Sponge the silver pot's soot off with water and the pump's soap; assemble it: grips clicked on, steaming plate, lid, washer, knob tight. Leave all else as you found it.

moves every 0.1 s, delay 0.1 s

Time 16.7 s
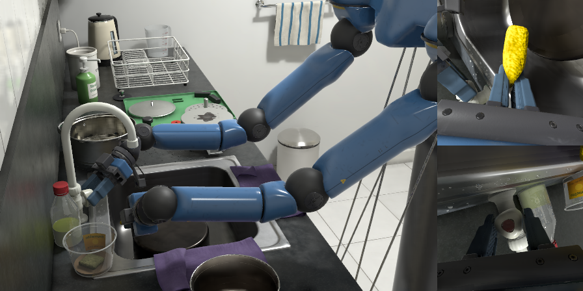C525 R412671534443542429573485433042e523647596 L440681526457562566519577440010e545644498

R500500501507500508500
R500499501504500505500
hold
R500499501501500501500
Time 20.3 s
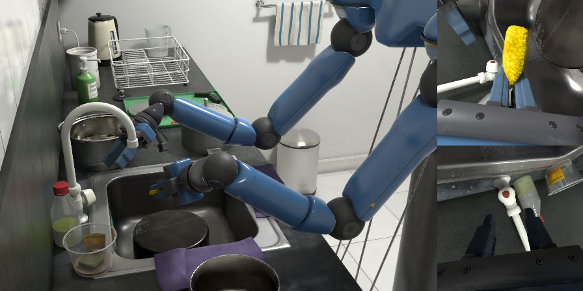C525 R429654555448548429572480433037e533658606 L461656521433552553532585457010e568666501

R530467523510507503500 L527469467507487504500
R532467517508509503500 L527469467507487504500
R535467512507511502500 L526470467507487504500
R536466510506513502500 L525472469507488505500
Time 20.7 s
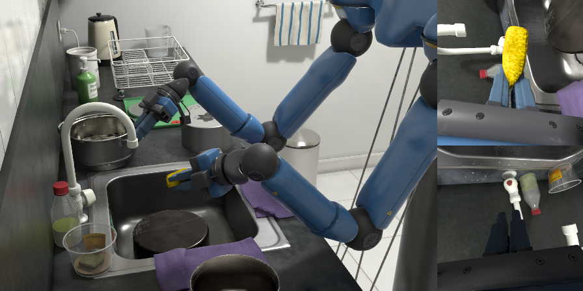C525 R442640565439554443565493424002e537662606 L473643507421543543534590474010e577670497

R536468508503514502500 L520478475506491504500
R534469507501515502500 L513485484504494502500
R526476506501512502500 L506493492502497501500
R517484504500508501500
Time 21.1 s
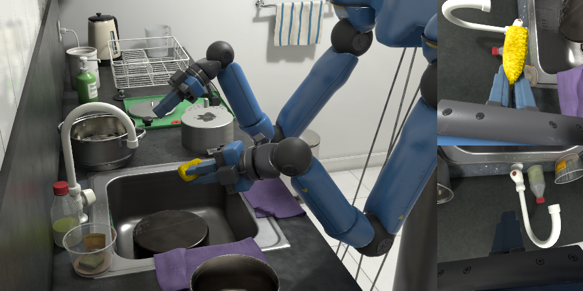C525 R459626569426555460547499412000e540663601 L482633496413535535532594487010e582672495

R508491502500504500500
hold
hold
L500499500
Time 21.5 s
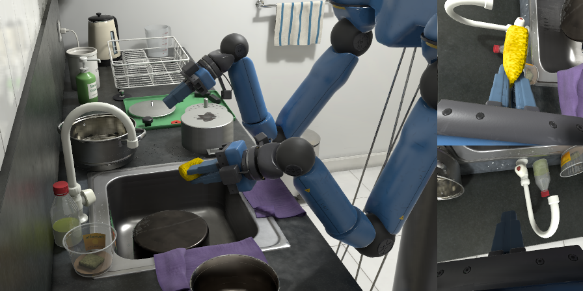C525 R463621571423554466540500408000e539662599 L482632495413534534532594487010e582672495

hold
hold
B500499500
B500496500
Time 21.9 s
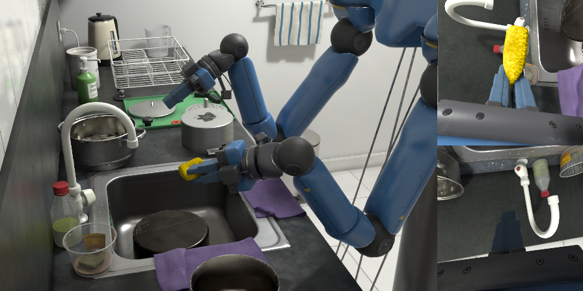C525 R463621571423555466540500408000e539662599 L482632495413534534532594487010e582672495

B500491500
B499485500
B499480500
B498475500
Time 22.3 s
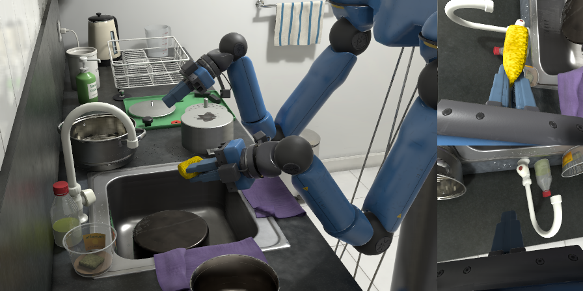C525 R462621573423555466540500408000e538662602 L481632498413534535532594488010e582672498

B498471500
B498466500
B498462500
B498458500
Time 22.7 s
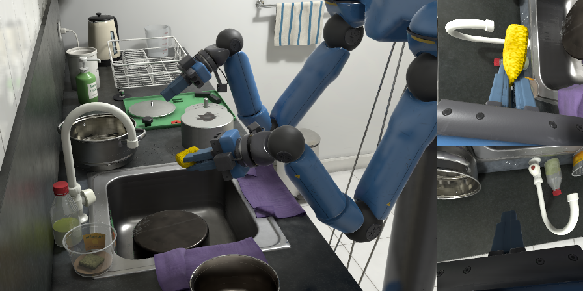C525 R460621587423555466540500408000e536662615 L479632511413534534532594487010e579672511

B497454500
B497450500
B497447500
B497444500
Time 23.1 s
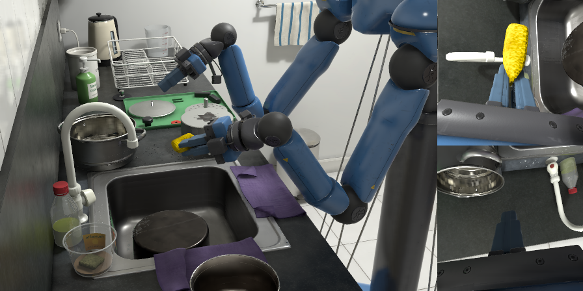C525 R456621607423555466540500408000e533662635 L475632531413534534532594487010e576672531

B497441500
B496440500
B496438499
B496437499
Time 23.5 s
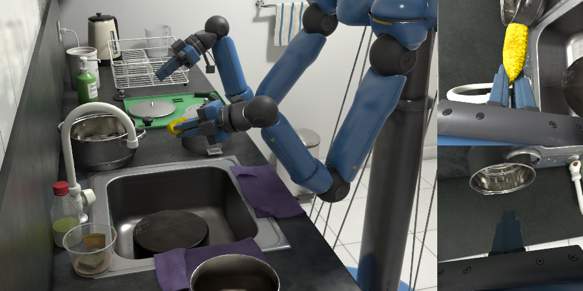C525 R452621632423555466540500408000e528662661 L470632557413534534532594487010e571672556

B497436500
B497435500
B496435500
B496435500
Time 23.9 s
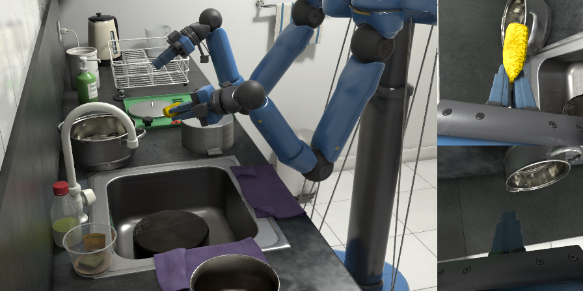C525 R447621661423555466540500408000e523662689 L465632585413534535532594487010e566672585

B496436500
B497438500
B497440500
B497442500
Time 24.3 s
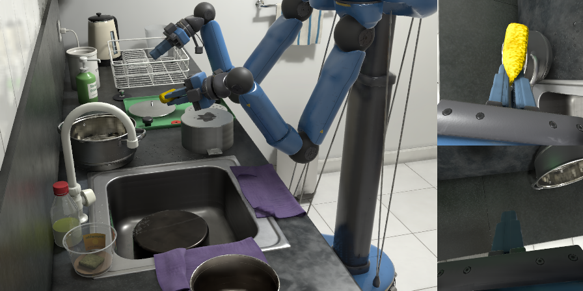C525 R441621689423554466540500408000e517662717 L460632614413534534532594487010e560672613

B496444500
B497446500
B497450500
B497453500
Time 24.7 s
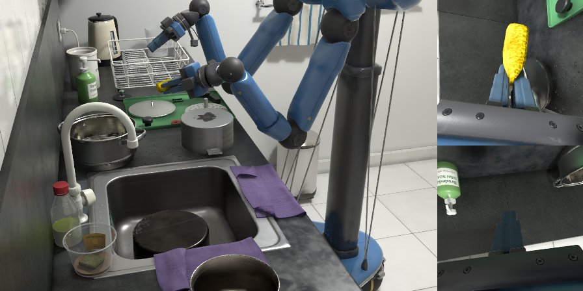C525 R437621714423555466540500408000e513662742 L455632639413534535532594487010e556672638

B497457500
B498461500
B498466500
B499471500
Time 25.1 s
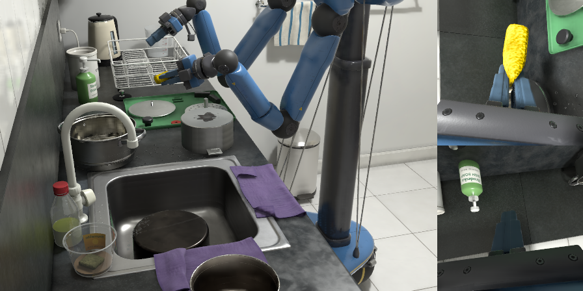C525 R433621734423555466540500408000e509662762 L452632658413534534532594487010e552672657

B499475500
B499480500
B499485500
B499490500
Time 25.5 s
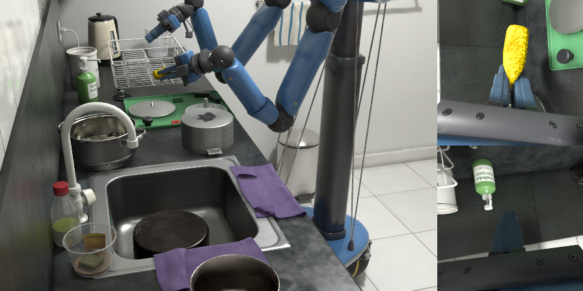C525 R431621745423555466540500408000e507662773 L450632670413534534532594487010e550672669

hold
hold
hold
hold
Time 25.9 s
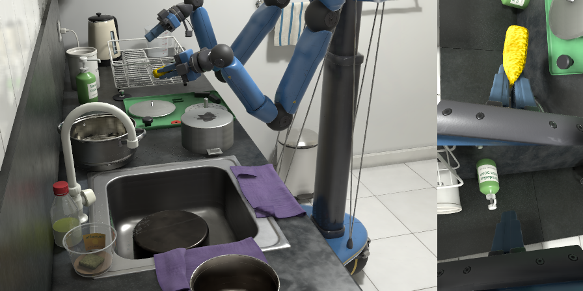C525 R431621748423554466540500408000e507662775 L450632672413534534532594487010e550672671

hold
hold
R494500501 L494501505
R485501499501499499500 L487502510500501500500
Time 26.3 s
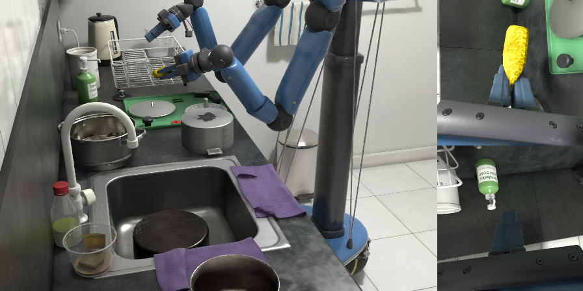C525 R431621747423555466540500408000e507662775 L450632672413534535532594487010e550672671

R473503497502498498500 L476504517501503501500
R463504497502498498500 L466507522501504501500
R458505497502498498500 L461508526500504501500
R456504497502498498500 L460508528500503502500
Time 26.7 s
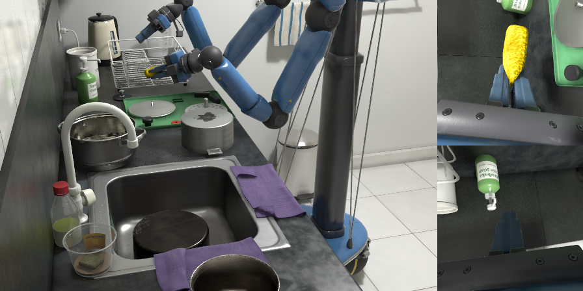C525 R420622746425557466542501409000e502658776 L440634679414533538531594487010e545670673

R456504497501498497500 L460507529501503502500
R457504497501498497500 L460507528501504501500
R456503497501499498500 L460507528500504501500
R455503497501499498500 L460508528500504502500
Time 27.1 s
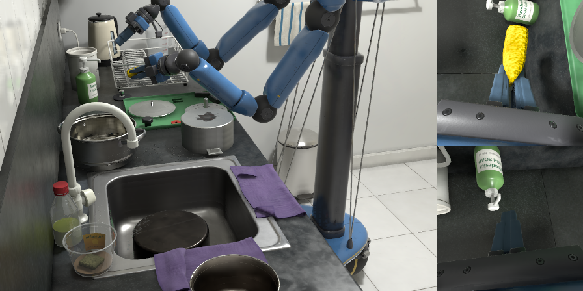C525 R400625745429561465545501411000e492650776 L422638692416532543528595486010e536665677

R456504497501499498500 L460508528501504502500
R456504497501499498500 L459507528501504501500
R458503497501499498500 L459507528501504501500
R461503498500499498500 L461507528501503501500
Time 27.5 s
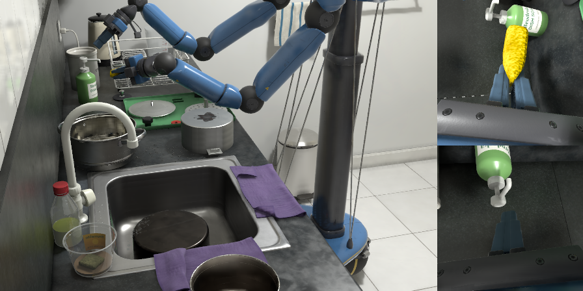C525 R380627743433565465547501412000e483637776 L403642704418530549526595485010e524657681

R471502498500500498500 L463507528500503501500
R482501499 L467507528500503501500
R492500499 L476507528500502501500
L486507529500501501500
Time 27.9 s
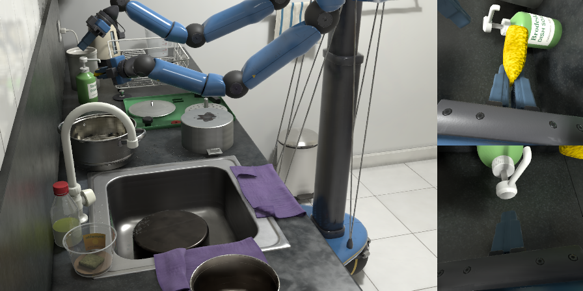C525 R367628743435567464547500412000e476624775 L387646717421528554523596484010e512645685

L493507528
L496507526
L498505520
L499504512
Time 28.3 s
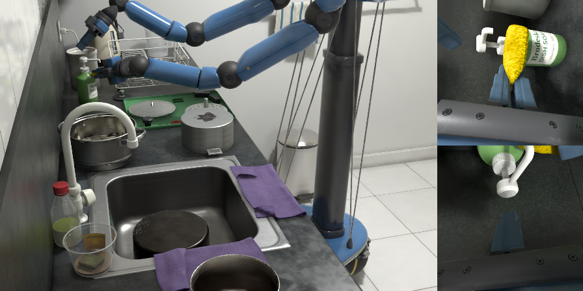C525 R366628743435567465547500412000e476624775 L382649730421528554522596484010e508639691

L500502505
R500499500
L500499500
hold
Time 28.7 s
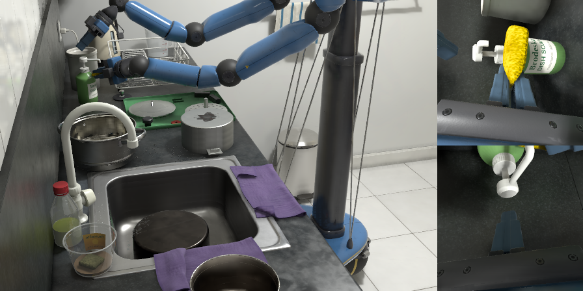C525 R366628743435567465547500412000e476624775 L382650733421528554523596484010e508638693

hold
hold
hold
R501499499 L501499499
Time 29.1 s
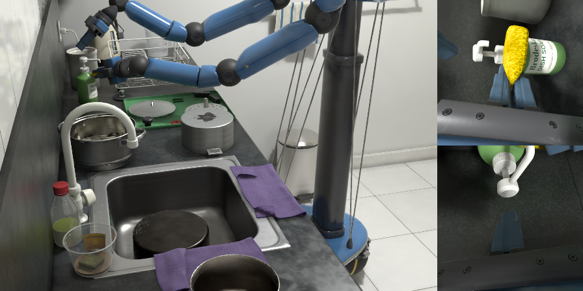C525 R366628743435567465547500412000e476624775 L382650733421528554523596484010e508638693

L501499498
hold
hold
hold
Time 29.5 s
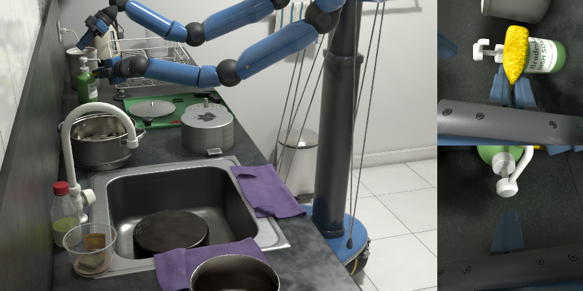C525 R366628743435567465547500412000e476624775 L382650732421528554523596484010e508638692

R501503500
R501507499
R502511499
R502514499
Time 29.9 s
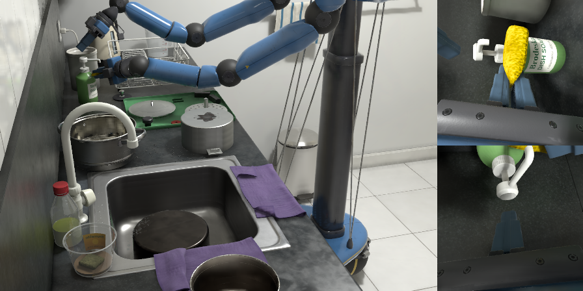C525 R366630742435567465547500412000e476625775 L382650732421528554523596484010e508638692

R501515499
R501514500
R501514500
R501517500
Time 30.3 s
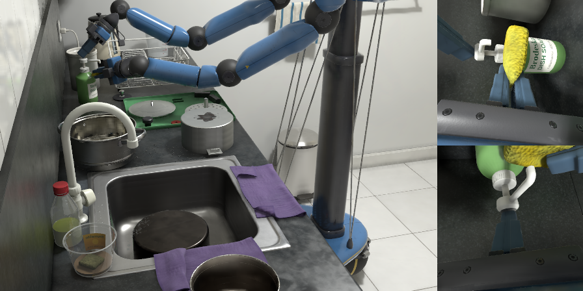C525 R367635742434566464547500412000e478628775 L382650732421528554523596484010e508638692

R500520500
R499522500
R498523501
R498523501
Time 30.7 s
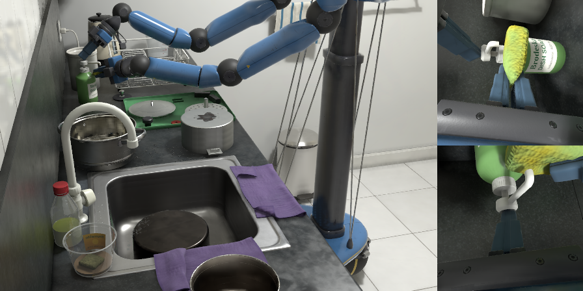C525 R367637742433565464547500412000e479630776 L383649732421527554522596484010e508638692

hold
hold
R498518500
R498512500
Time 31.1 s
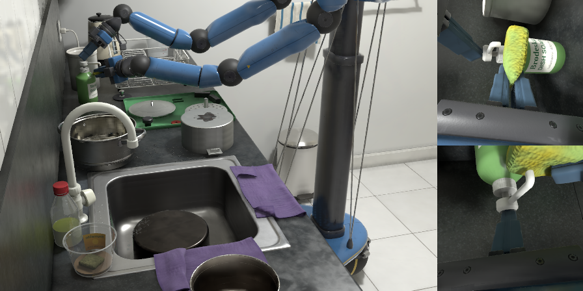C525 R368638742432564464547500412000e479631776 L383649732421527554522596484010e508638692

R498502500
R498492500
R498485500
R499479500
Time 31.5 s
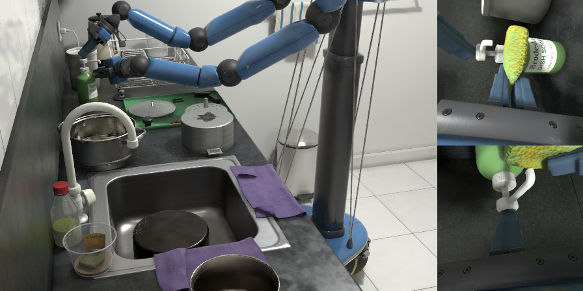C525 R367635742434566464547500412000e478629775 L382650732421528554522596484010e508638692

R501478500
R503484500 L502498499
R508492501 L503497494
R514497503 L503496487
